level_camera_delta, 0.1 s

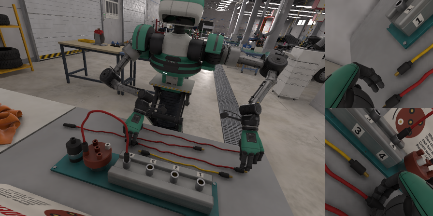R -81 507 568, -14 99 3, -24 -1 -97, 12, tips 15 34 124, 24 61 125, 5 61 125, -10 43 56, -22 42 51. L 387 467 452, 15 99 -5, 24 1 97, 34, tips 14 -22 124, 24 -71 125, 7 -71 125, -10 -40 66, -21 -39 59. Base. Camera 523, 6 48 88, 99 -11 0

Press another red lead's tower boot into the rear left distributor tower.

R499503501501500500488t503531486i497484494m500485493r500500500l501499501 L507484496500500500498t501498500i500500500m500500500r500500500l500500500 B500500500
